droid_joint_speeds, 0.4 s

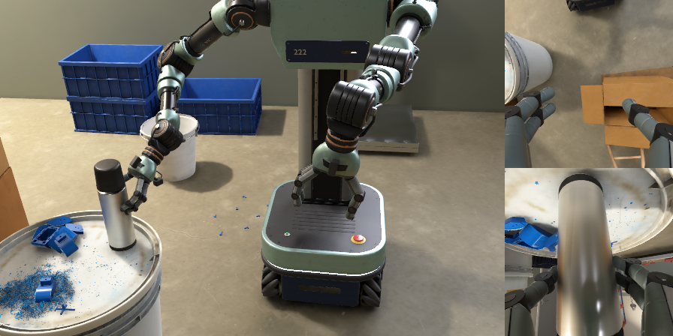R joints -30 52 107 -15 -42 -6, 451 -542 545, 71 -43 -56, 53 85 2, 65, tips 0 -45 145, 12 36 147, -12 38 147. L joints 71 -16 30 6 -103 -83, 662 29 722, -7 -18 -98, 15 97 -19, 89, tips 0 54 145, 12 -53 147, -12 -53 147. Torso joints 439. Camera 1559 72 1317, -85 -18 -49, -18 98 -4

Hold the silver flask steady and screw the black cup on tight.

[0.03, -0.07, -0.05, -0.02, 0.04, -0.06, 0.60, 0.000, 0.000, 0.000, 0.000, 0.000, 0.000, 0.000, 0.000, 0.000, 0.01, 0.00, -0.03, 0.00, 0.01, 0.00, 0.29, 0.000, 0.000, 0.000, 0.000, 0.000, 0.000, 0.000, 0.000, 0.000, 0.000]
